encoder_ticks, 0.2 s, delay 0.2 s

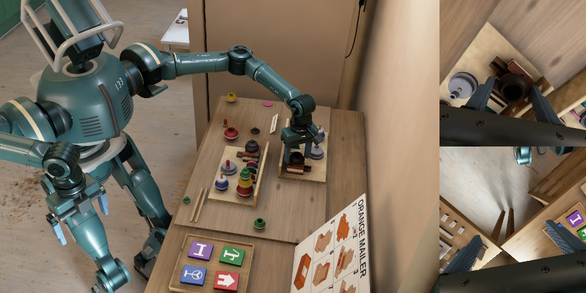R joints -22 134 29 113 -52 76 -143, 392 -278 261, 0 0 -100, 0 100 0, 110. L joints 86 58 -92 70 -90 84 -17, 530 434 82, 1 0 -100, -49 -87 0, 62. Torso joints 356. Base. Camera 1112 -556 1088, -52 55 -65, 74 68 -2
1800,3576,2380,3329,1460,2908,426,110,3032,2703,999,2845,1023,3005,1853,62,356,0,0,2048

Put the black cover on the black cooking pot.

1801,3577,2380,3329,1460,2908,427,110,3061,2754,1010,2912,1024,3044,1869,62,356,0,0,2048
